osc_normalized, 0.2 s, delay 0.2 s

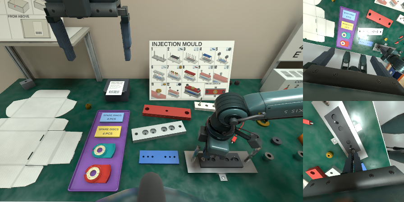R 342 -183 79, 0 0 -100, -97 26 0, 5. L 400 111 394, 0 0 -100, 0 -100 0, 110. Base. Head 0 43. Camera 111 0 527, 73 0 -68, 0 -100 0

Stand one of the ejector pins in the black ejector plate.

[0.001, -0.001, 0.015, 0.000, 0.000, 0.000, 1.00, 0.000, 0.000, 0.000, 0.000, 0.000, 0.000, -1.00, 0.000, 0.000, 0.000, 0.000, 0.000]
